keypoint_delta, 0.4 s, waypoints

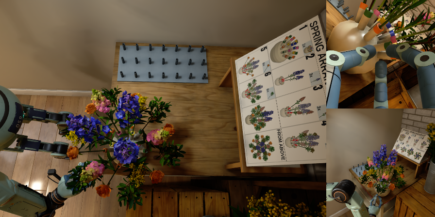R -241 852 42, 74 -25 62, 45 -51 -73, 17, tips 0 -16 146, 14 9 147, -14 9 146. Base. Camera 955, 4 95 32, 100 -4 0

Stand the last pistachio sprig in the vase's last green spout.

done
